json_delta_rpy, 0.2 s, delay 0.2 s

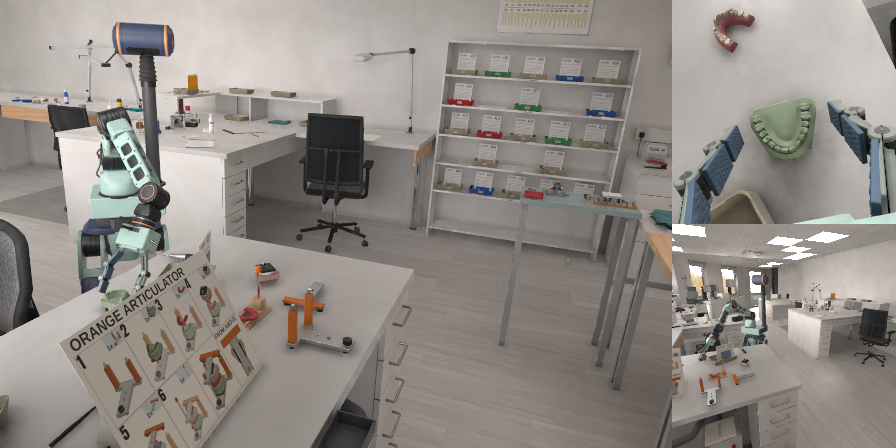R 764 0 52, 42 -39 -82, -67 -74 1, 98. Base. Camera 2164 67 701, -88 35 -32, 35 93 5

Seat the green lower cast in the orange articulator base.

{"arm": {"position": {"x": 3.3, "y": -3.2, "z": -6.2}, "rotation": {"roll": 0.4, "pitch": -0.1, "yaw": 0.4}}}
